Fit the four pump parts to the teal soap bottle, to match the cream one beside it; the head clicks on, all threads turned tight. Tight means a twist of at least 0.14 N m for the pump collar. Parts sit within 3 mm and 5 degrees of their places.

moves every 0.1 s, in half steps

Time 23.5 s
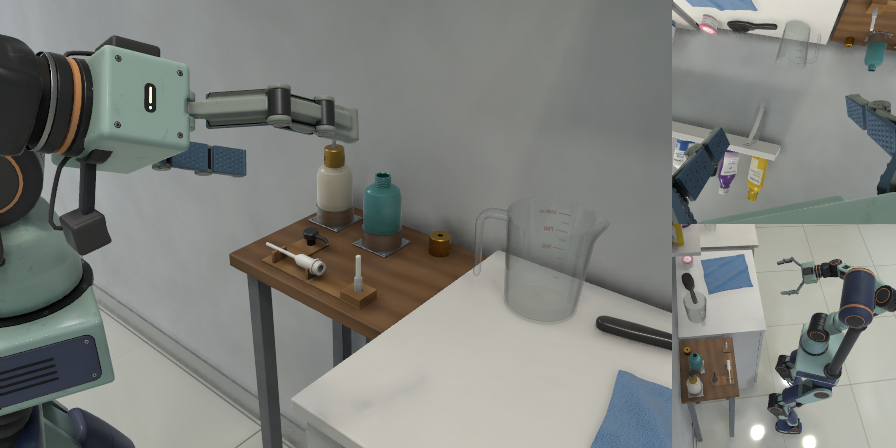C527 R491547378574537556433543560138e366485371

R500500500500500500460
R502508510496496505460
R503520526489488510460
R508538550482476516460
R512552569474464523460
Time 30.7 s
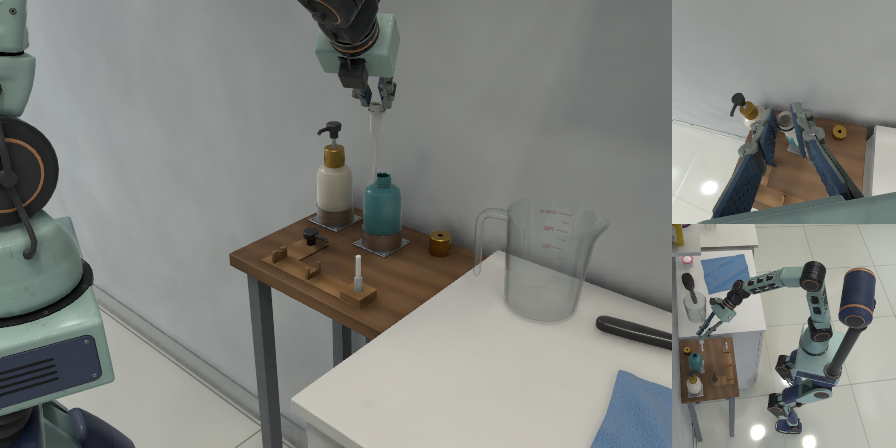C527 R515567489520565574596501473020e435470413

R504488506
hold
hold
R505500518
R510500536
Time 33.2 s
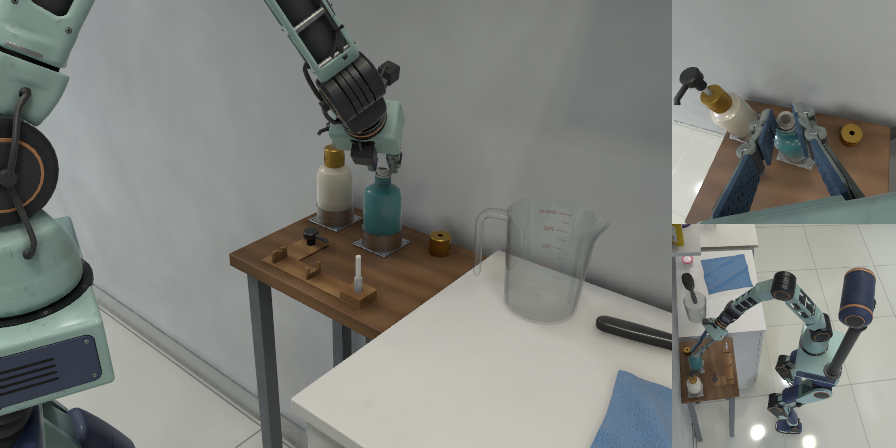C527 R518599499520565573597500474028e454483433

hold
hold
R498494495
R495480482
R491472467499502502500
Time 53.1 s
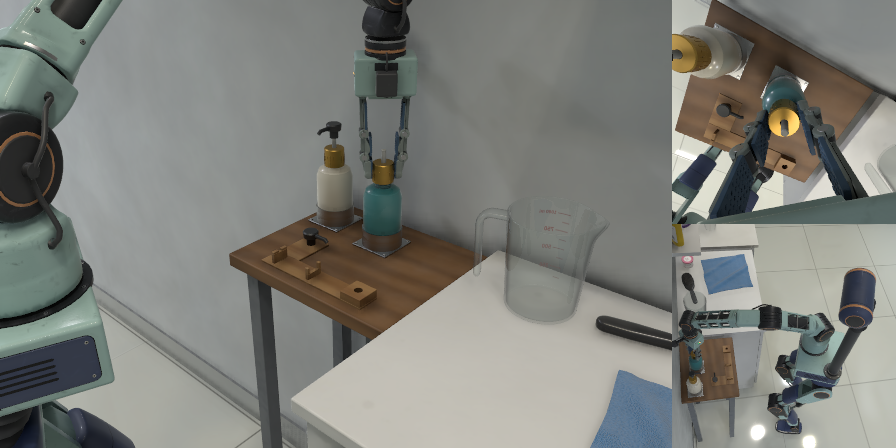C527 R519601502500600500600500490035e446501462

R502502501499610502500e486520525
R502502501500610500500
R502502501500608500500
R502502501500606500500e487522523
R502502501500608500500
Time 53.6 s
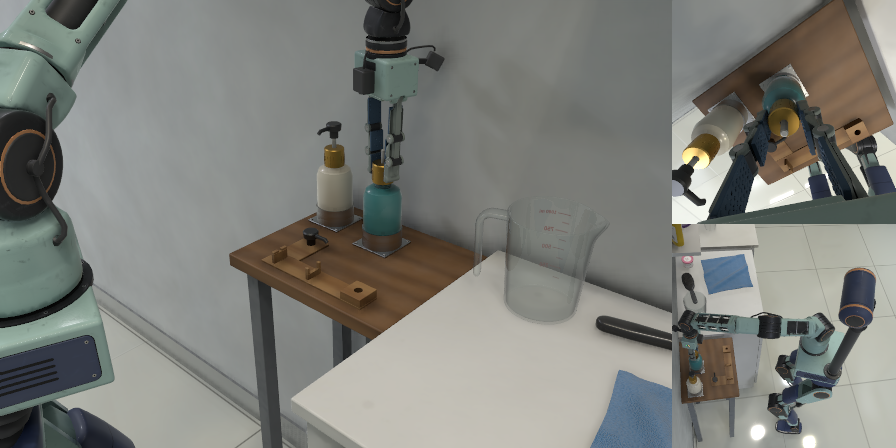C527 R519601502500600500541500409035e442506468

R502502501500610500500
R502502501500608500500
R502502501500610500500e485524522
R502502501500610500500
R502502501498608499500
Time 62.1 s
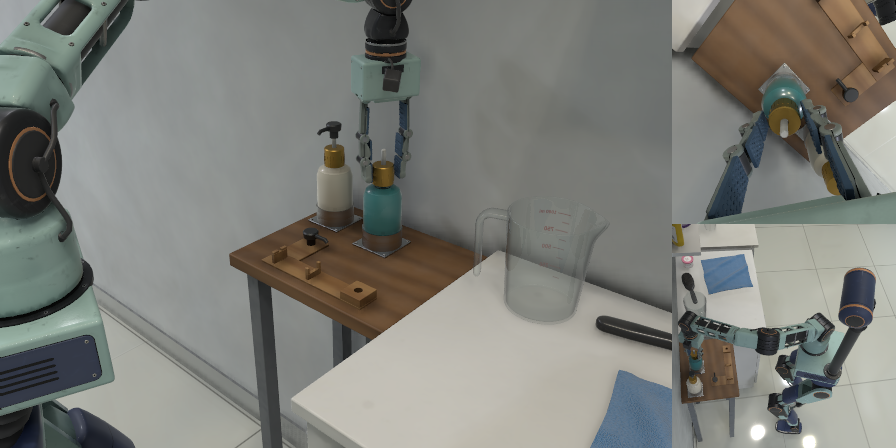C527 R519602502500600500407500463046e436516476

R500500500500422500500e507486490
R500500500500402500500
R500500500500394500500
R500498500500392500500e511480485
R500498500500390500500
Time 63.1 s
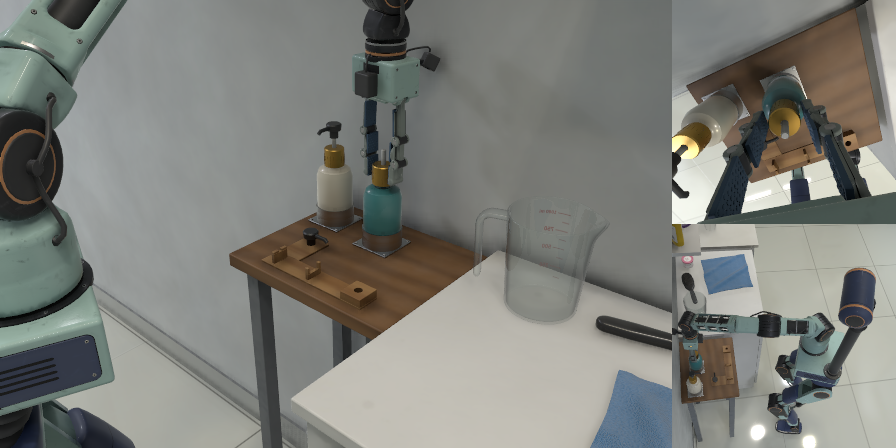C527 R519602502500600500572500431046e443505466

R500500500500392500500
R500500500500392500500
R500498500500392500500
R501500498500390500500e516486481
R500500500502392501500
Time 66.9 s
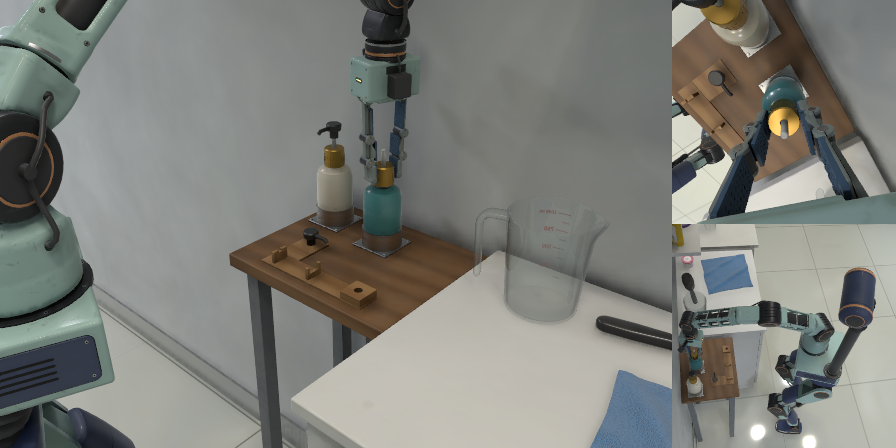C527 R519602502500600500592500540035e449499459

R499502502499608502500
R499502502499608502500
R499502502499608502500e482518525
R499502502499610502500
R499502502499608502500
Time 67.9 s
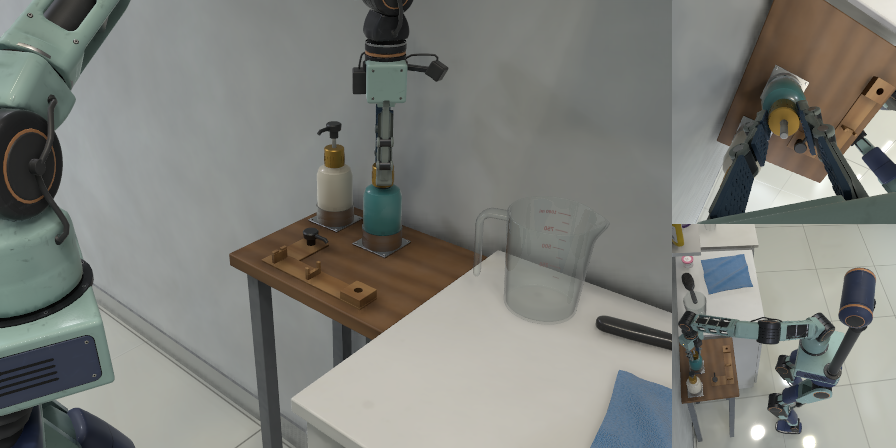C527 R519602502500600500490500400035e440508470

R499502502500608500500
R499502502500608500500
R499502502499608502500e490524517
R499502502500600500500
R499502502500592500500
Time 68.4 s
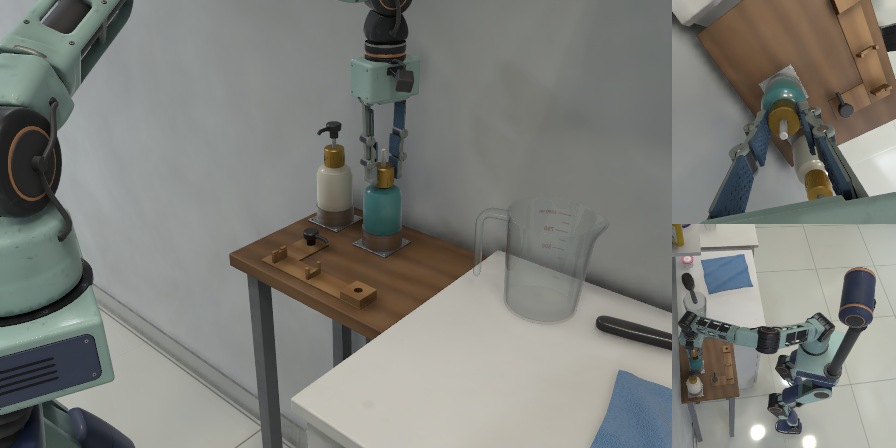C527 R519602502501600500411501454035e437514475

R499502502499564502500
R499502502500528500500
R499502502500506500500
hold
hold
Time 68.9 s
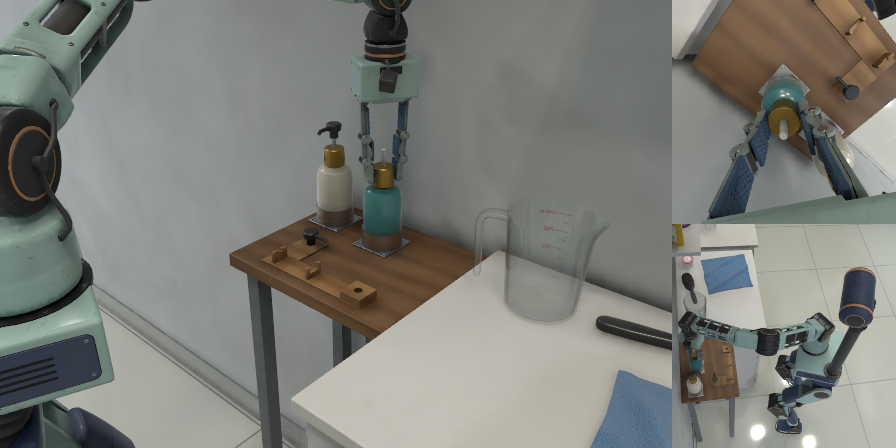C527 R519602502501600500404501474035e436516476

R499502502502500501510
hold
hold
hold
R501500498500480500500e502504501
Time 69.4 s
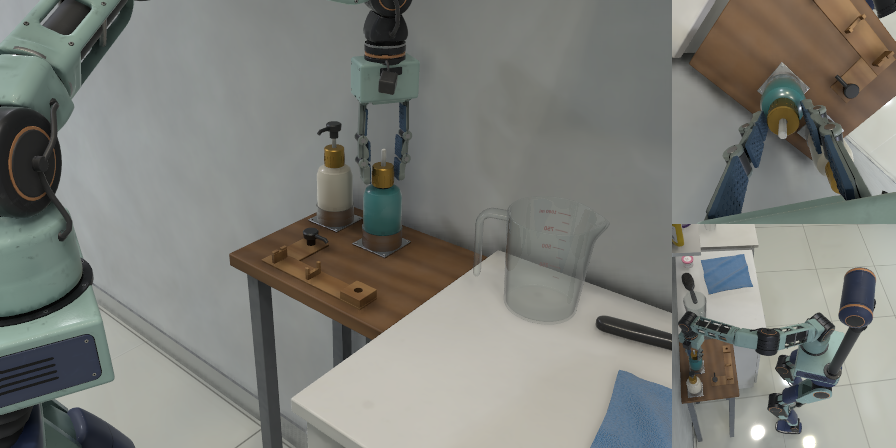C527 R519602502500600501404500472046e436516476

R501500498500450500500
R500500500500422500500
R500498500500402500500
R500500500500392500500e510482487
R500500500501390498500
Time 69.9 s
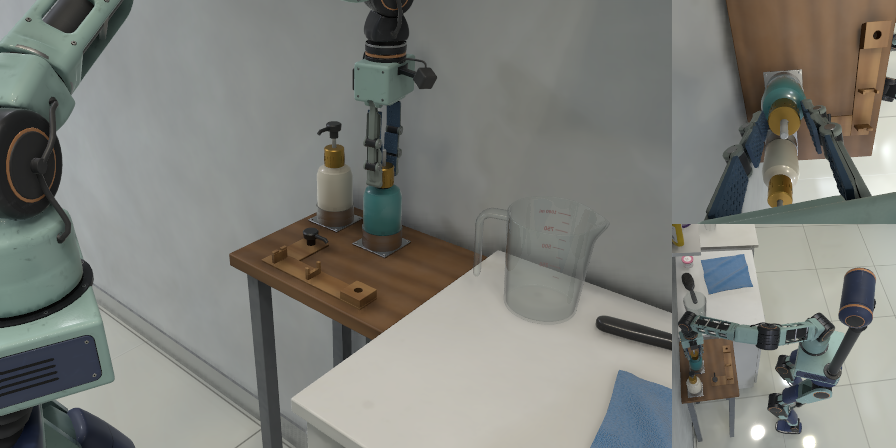C527 R519602502500600500457500410046e438512473

R500500500500392500500
R501498498500392500500
R500500500500394500500e512482484
R500500500500392500500
R500500500500392500500
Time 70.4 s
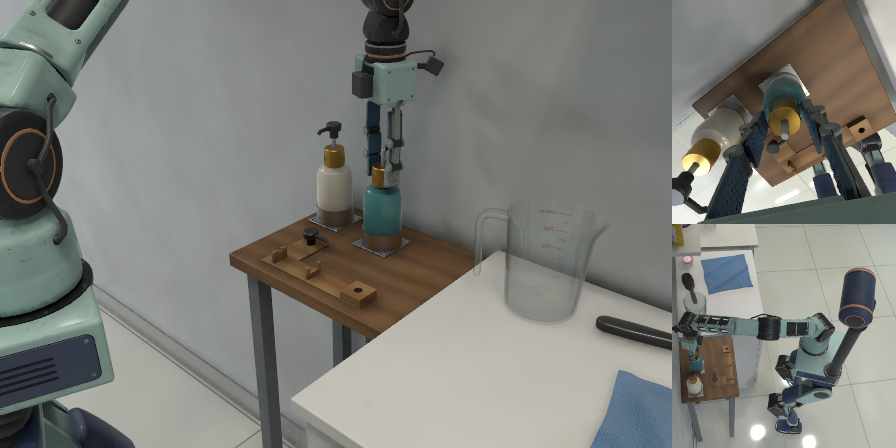C527 R519602502500600500556500417046e442506468

R500500500501390498500e513482482
R500498500500392500500
R500500500500392500500
R503500499502392501500e516486481
R500500500502392501500
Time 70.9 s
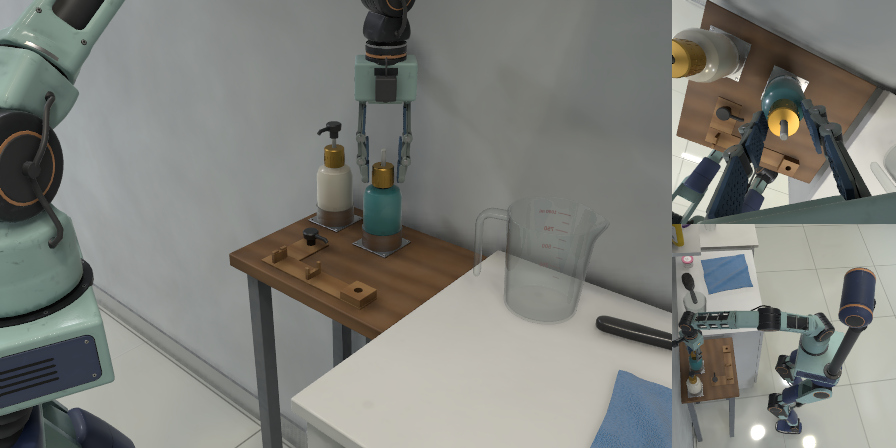C527 R519602502500600500600500506046e447502462

R499498502500392500500
R500498500500390500500
R500500500500392500500e516490481
R500500500501394498500
R498500499500392500500
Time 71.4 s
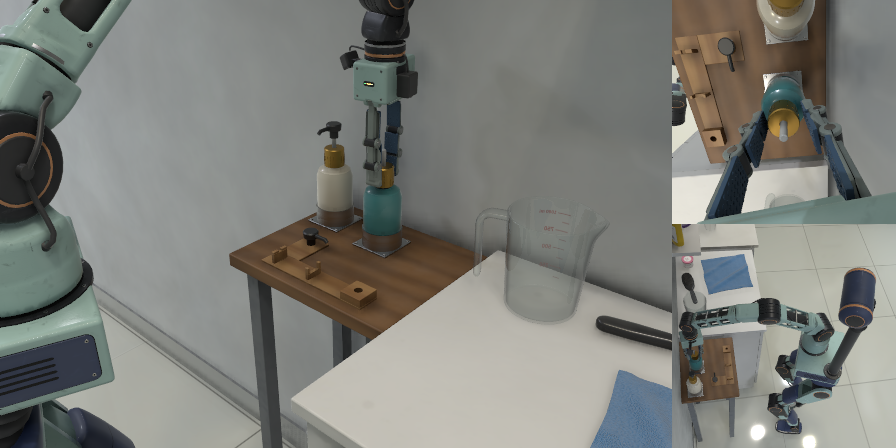C527 R519602502500600500545500589046e452499457

R501500498500390500500e518492480
R502500501502400501500
R500500500502412501500
R500500500500438500500
R498500499500472500500
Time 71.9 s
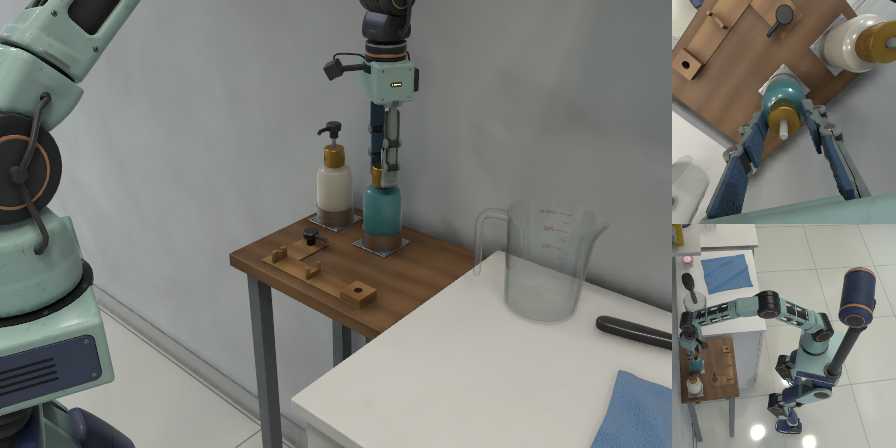C527 R519602502500600500469500595046e456497452

hold
R500500500
hold
R500500500500500500483
hold
hold
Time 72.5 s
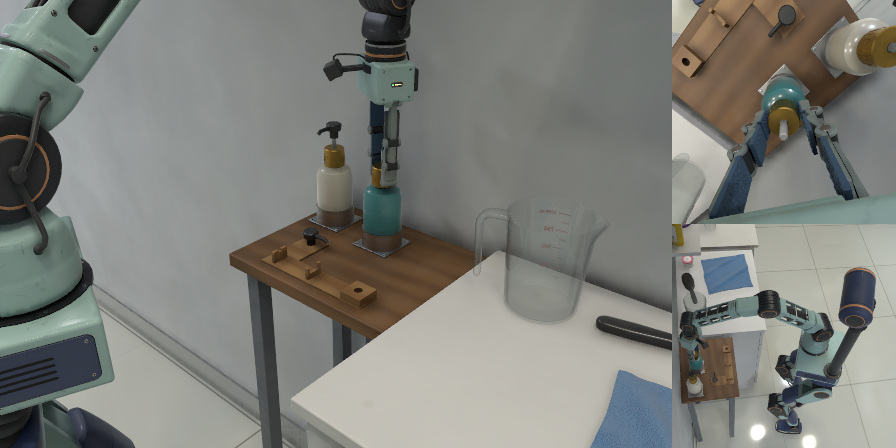C527 R519602502500600500468500595036e456497451

hold
hold
hold
R500500500500518500500
R500500500500550500490e487504514
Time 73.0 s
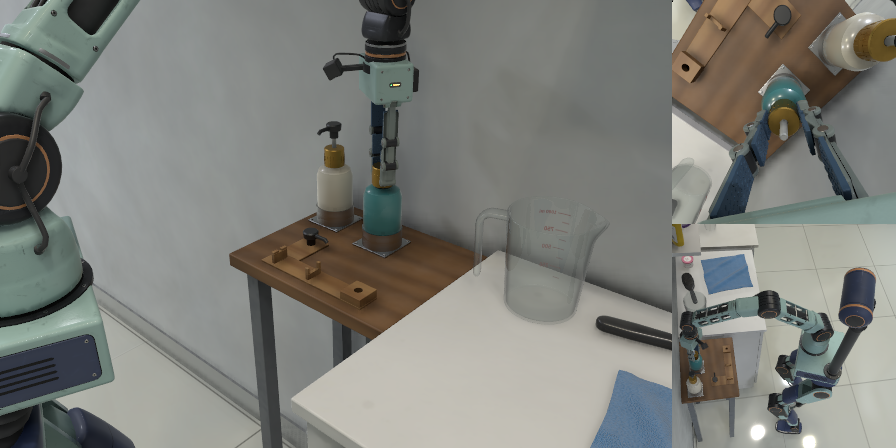C527 R519602502500600500478500598035e456497452

R499500502500578500500
R499500502500598500500
R500502500500606500500
R500502500500606500500e479510526
R500502500500608500500
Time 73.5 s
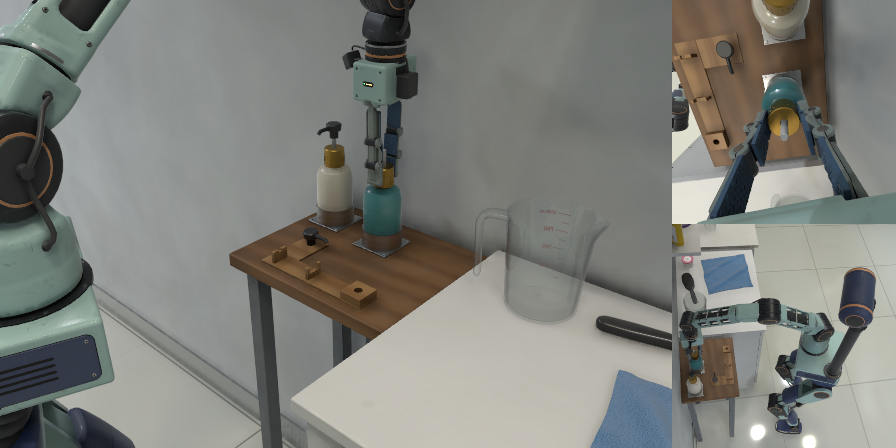C527 R519602502500600500567500575035e451499457

R499502502498610499500
R499502502499608502500
R500502500499608502500e483516523
R500502500500608500500
R499502502499608502500
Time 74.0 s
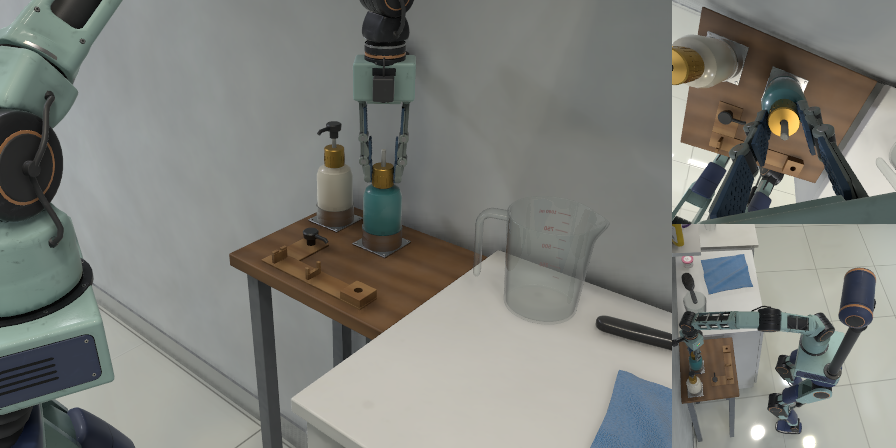C527 R519602502501600500598500480035e446502463

R499502502499606502500e485520524
R499502502499608502500
R499502502500608500500
R499502502500610500500e484520521
R499502502500608500500
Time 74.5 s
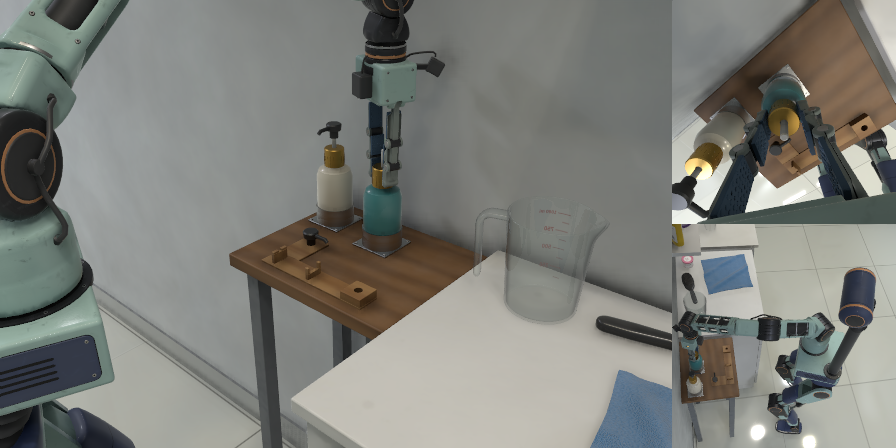C527 R519603502500600500532500405035e442507468

R499502502499608502500
R499502502499608502500e486524520
R499502502500608500500
R499502502498600499500
R499502502500588500500e488522516
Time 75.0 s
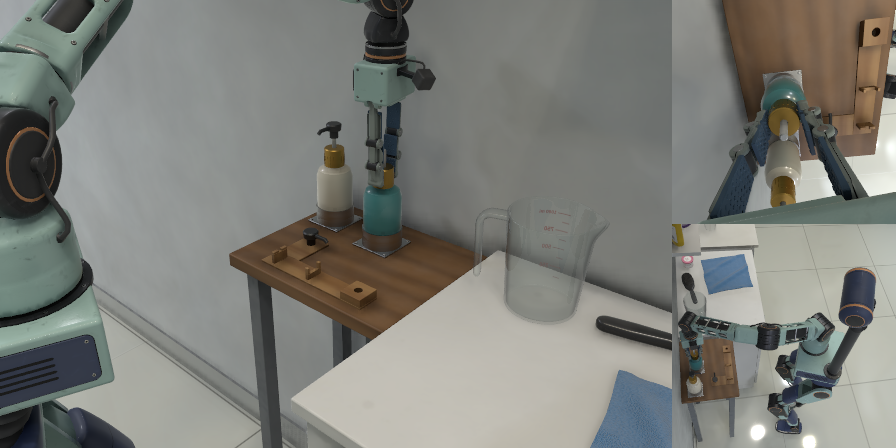C527 R519603502500600500439500421035e438512473

R499502502500574500500
R499502502500562500500
R499502502500546500500
R499502502500536500500
R499502502500524500500
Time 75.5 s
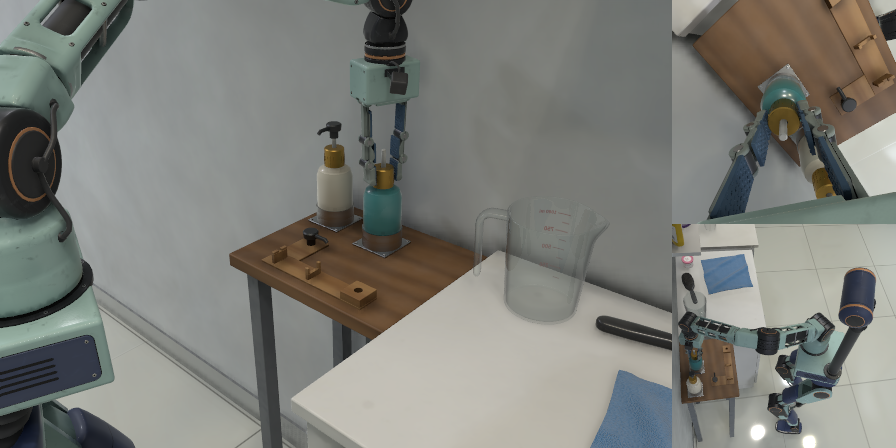C527 R519603502501600500410501457036e436515476

R499502502500512500500
hold
hold
R500502500499502502513
hold
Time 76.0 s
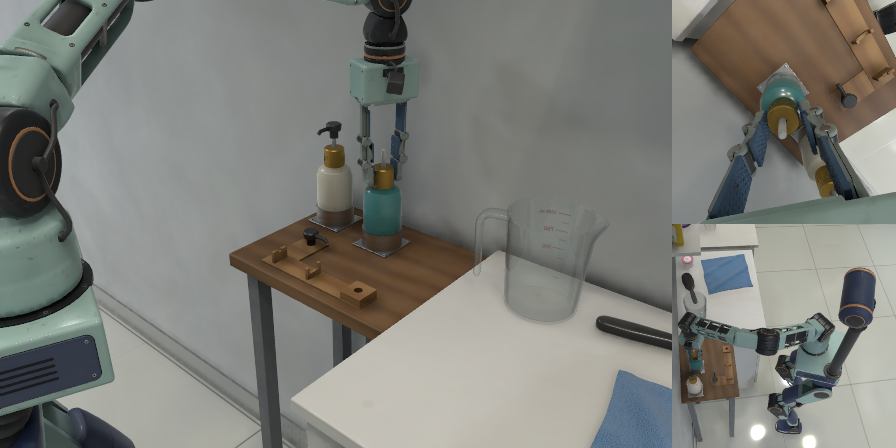C527 R519603503500600500408500460044e436516476

R501500498500500500500
hold
R501496498
R503478499
R503458499502496501500
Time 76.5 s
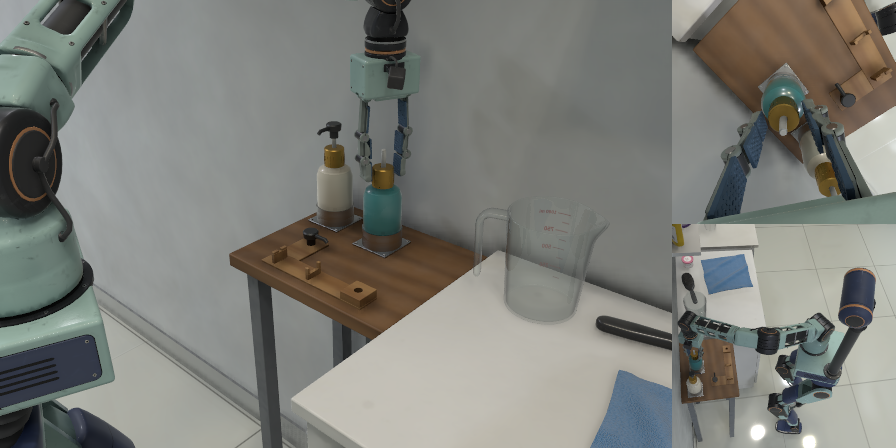C527 R519600502500600500408500460049e437515475

R500450500505482503500
R498452499509462504500e505470480
R492458498512444503500
R484468497516432503500
R474486494520424500500
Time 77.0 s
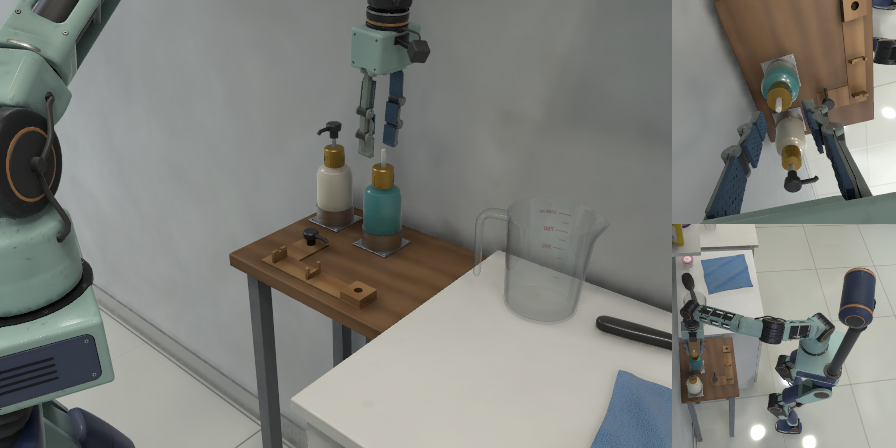C527 R516589502495599510437505422049e438505469

R468504492522422499500e496456467
R466514493524422496500e497462468
R466516493525422494500e504464464
R467516491524422491500e506466463
R468518492526422488500e511468463
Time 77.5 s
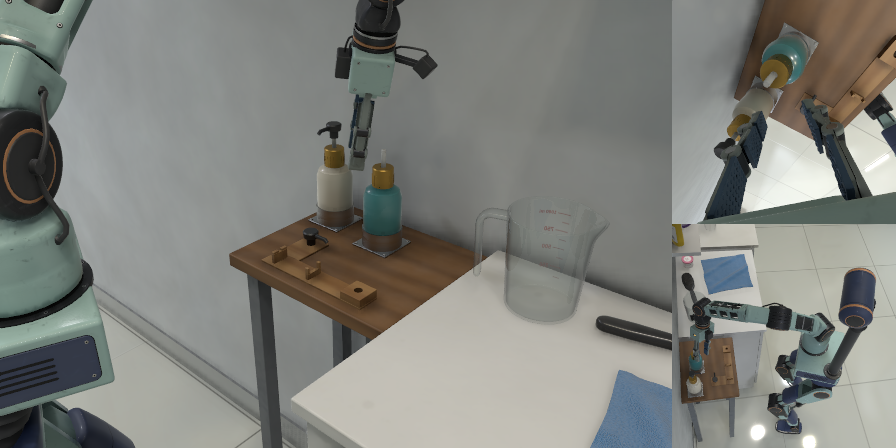C527 R507593500487596526506527404049e438494459

R468522494529422485500e514472465
R470522493530424483500e518478466
R470524493531426481500e522482468
R472524494532428479500e524488472
R474526494533428476500e525492474
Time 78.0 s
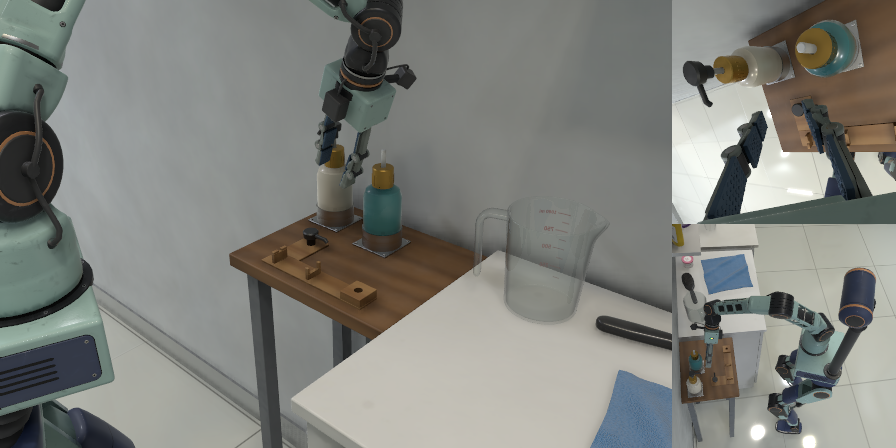C527 R499600498479589542570543443049e443488450

R477526493534430474500e528496478
R478528494536432470500
R478530494537432469500
R480532495538434467500
R484532497538438467500
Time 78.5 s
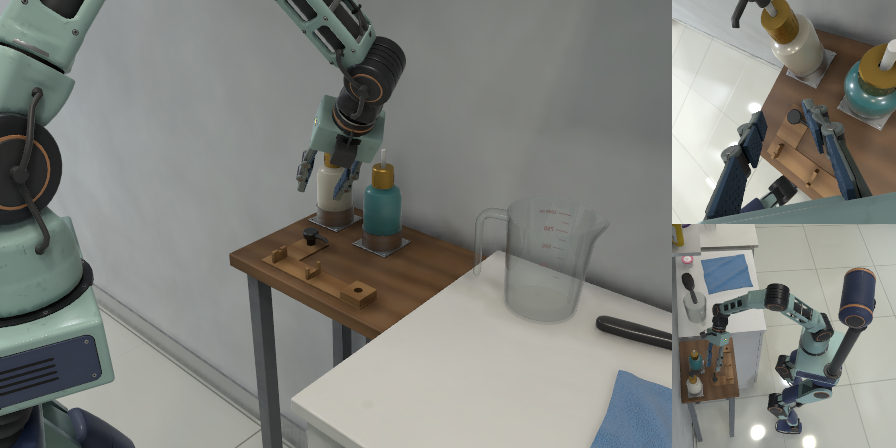C527 R493608497472579555596526512049e452489444

R486536496536444466500e539522496
R488538497532452469500e537526502
R490540498522468477500e533526504
R496540498512484488500e527524508
R497526501504492495500
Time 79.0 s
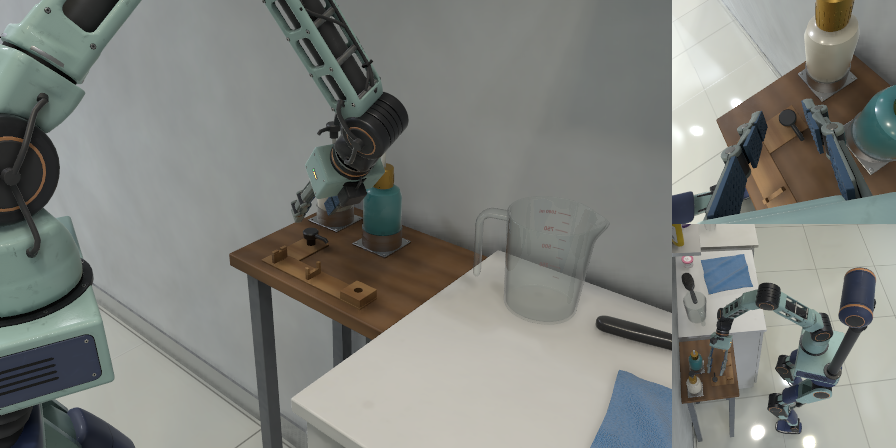C527 R491618496468572562589500545049e462495445

R500508500501498498500
hold
hold
R497514505500500500493
R495530511500498500500
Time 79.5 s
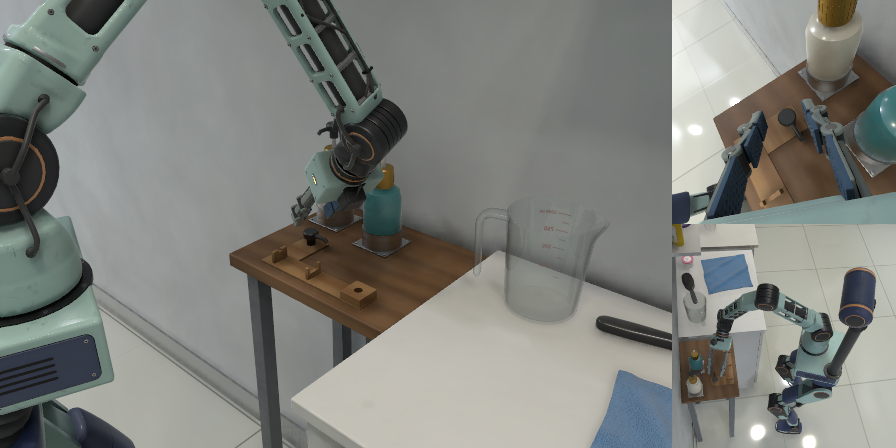C527 R490621497469572562589500546044e463497446

R493540514
R491540514
R493534510500500500500
R497522507
R498510504
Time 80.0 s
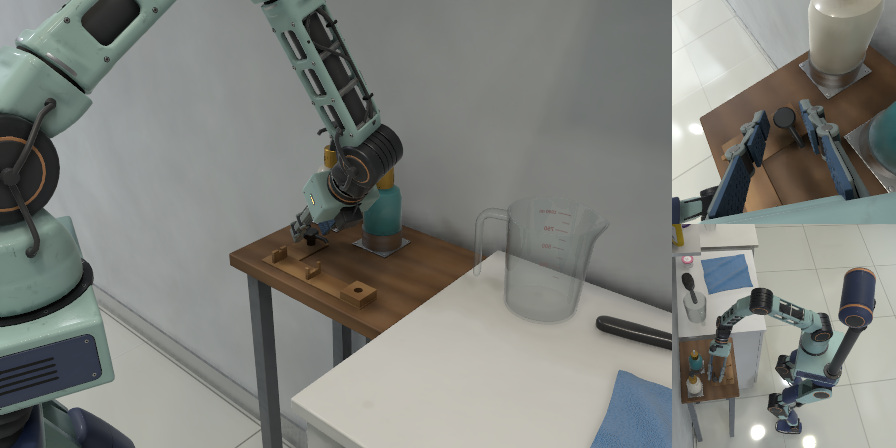C527 R489629500468572562589500547042e467503449

R499502502
hold
hold
R500500500500500500477
hold
hold
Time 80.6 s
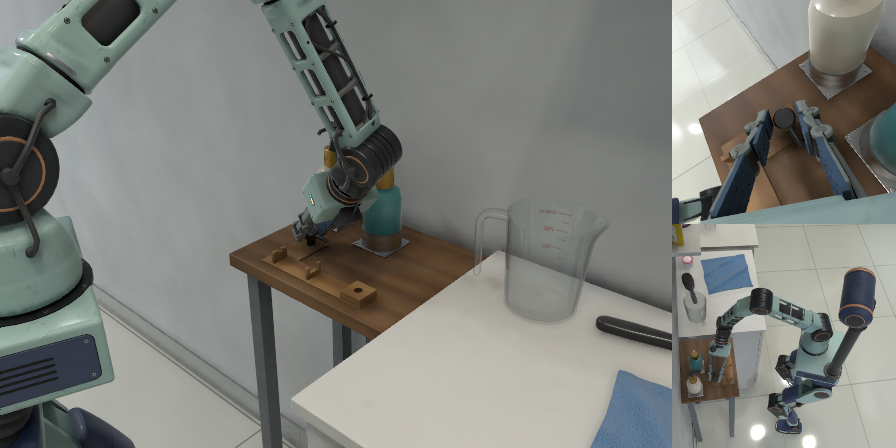C527 R489629500468572562589500546027e467503449

hold
hold
hold
R500496500500500500492
R500482500
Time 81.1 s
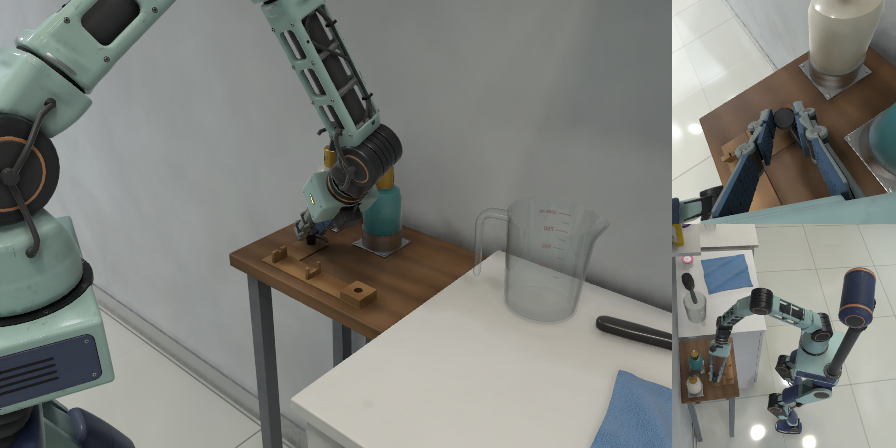C527 R489629500468572562589500546025e467503449

R500464500498502499500
R500444500494510499500
R500428500487522500500e433436482
R500426500480538500500
R500432500478550499500
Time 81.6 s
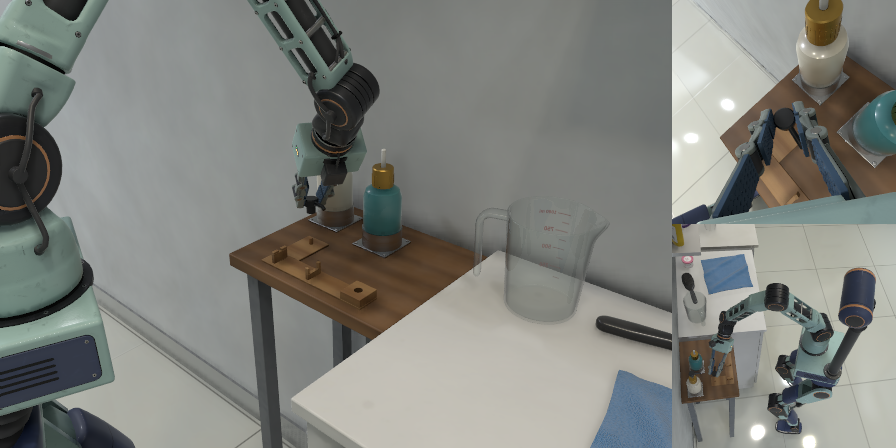C527 R489612500482579559597503525025e452489444

R501432498478558499500
R503432499483560499500
R506432501486562496500
R510434498490562493500
R516440499496556494500
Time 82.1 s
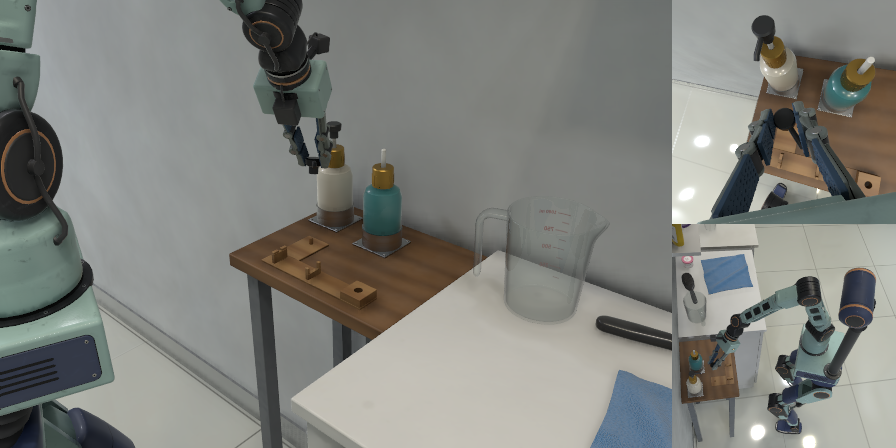C527 R490593499517586549595499468025e428473429

R523448502501552494500
R534456503503552493500e446496501
R550462506508558488500
R561474506513560486500
R568486505518558486500
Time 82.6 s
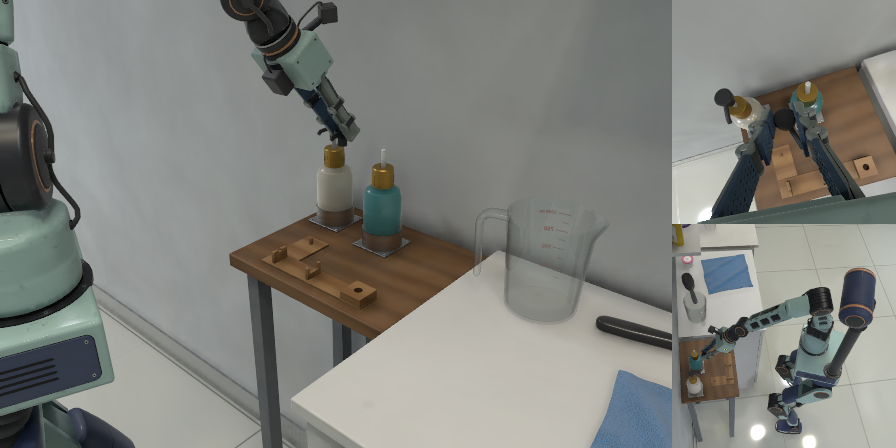C527 R503582500548579538565497424025e413473432

R569496504518550486500
R566502504514536489500
R556504502508522493500
R533508500504508495500
R513510500
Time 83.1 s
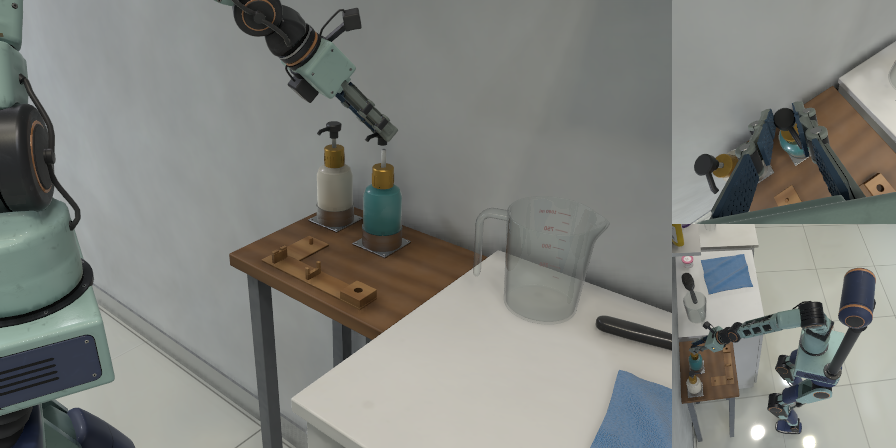C527 R517583501563571532545500411025e412479445

hold
hold
hold
R500502500
R499506502
R499508502499500497500
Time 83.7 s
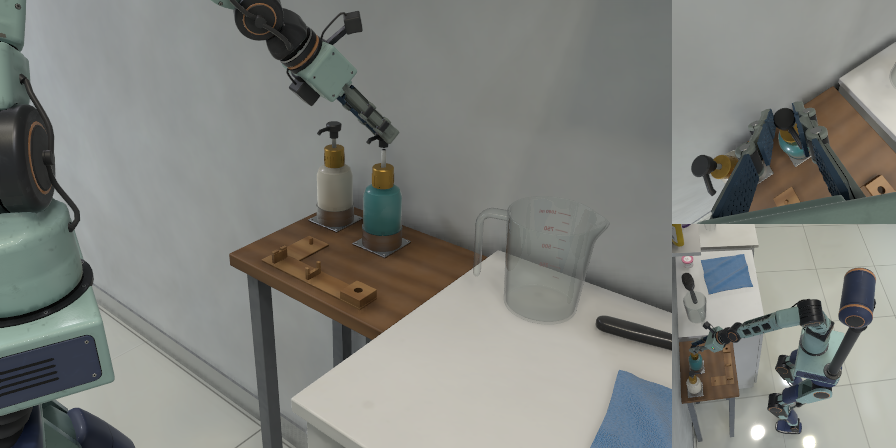C527 R517584501562571532546500411025e414479444

R499510502
R500512500
R501512498
R500510500
R500512500
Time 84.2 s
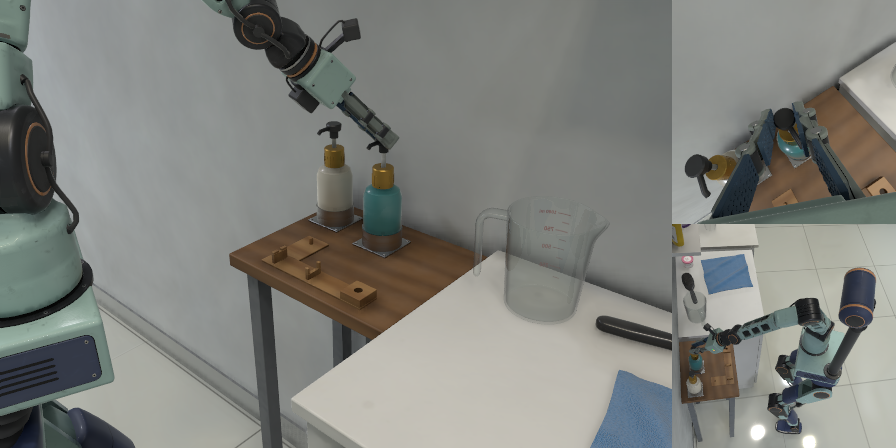C527 R517586501564570532546499411025e417479445

R500516500
R498516499
R498518499
R500522500
R499522502
